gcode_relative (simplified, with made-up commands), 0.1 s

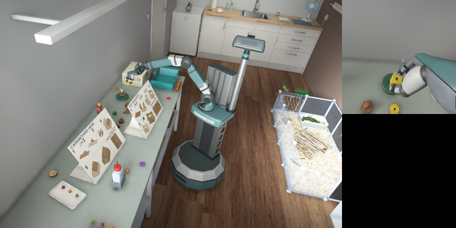R 395 -616 978, 39 -1 -92, -2 -100 0, 12, tips 15 27 124, 16 64 125, 7 44 63. Base. Camera 1581 856 2074, -62 -50 -60, -67 74 8

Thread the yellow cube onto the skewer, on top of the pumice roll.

G91 G1 X-9.8 Y-14.6 Z8.8 A0.0 B0.0 C-1.2 S0.0
